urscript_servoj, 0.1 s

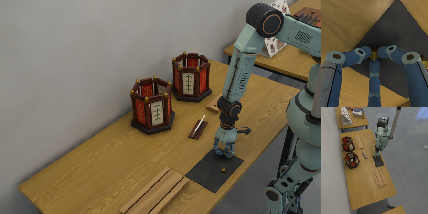R joints -58 53 112 -13 13 -32, 219 383 26, 0 1 -100, -22 98 1, 12, tips 0 -15 146, 12 7 145, -12 7 145. Torso joints 321. Base. Camera -317 1346 1069, 55 -59 -59, -75 -66 -4
servoj([-1.0179, 0.9178, 1.9584, -0.2216, 0.2326, -0.5557])
rq_move(233)
set_thumb([0.000, -0.015, 0.146])
set_index([0.012, 0.007, 0.145])
set_middle([-0.012, 0.007, 0.145])
set_torso([0.321])
set_base([0.000, 0.000, 0.0000])

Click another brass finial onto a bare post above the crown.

servoj([-1.0194, 0.8899, 1.9705, -0.2083, 0.2480, -0.5680])
rq_move(255)
set_thumb([0.000, -0.007, 0.142])
set_index([0.002, 0.001, 0.140])
set_middle([-0.002, 0.001, 0.140])
